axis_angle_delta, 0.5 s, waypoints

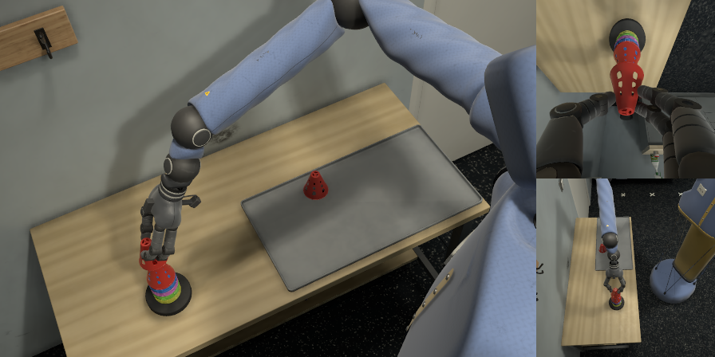R 829 61 259, 25 43 -87, -85 53 3, 31, tips 0 -27 176, 15 28 177, -15 24 177. Base. Camera 56 487 1570, 39 -45 -80, -82 -57 -8

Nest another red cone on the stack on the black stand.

position: -0.1 0.2 -5.6; rotation: -0.61 -0.37 -0.70 0.6; gripper: 1.6; thumb: 0.0 0.9 -0.3; index: 0.0 -0.8 -0.2; middle: 0.0 -0.6 -0.2
base: 0.0 0.0 0.0
